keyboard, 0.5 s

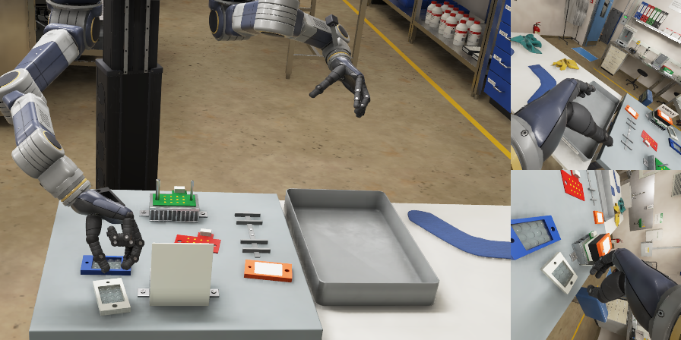R -182 728 1113, 22 83 -51, 91 1 41, 22, tips 14 29 125, 23 65 126, 6 65 126, -10 40 66, -21 39 59. L 248 572 1661, -46 50 -73, -85 0 53, 96, tips 15 12 123, 21 -106 124, 4 -106 125, -13 -107 122, -28 -104 102. Base. Camera 815, 4 42 91, 100 -10 0

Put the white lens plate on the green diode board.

R> a1 f24 s3 k2 e4 l1
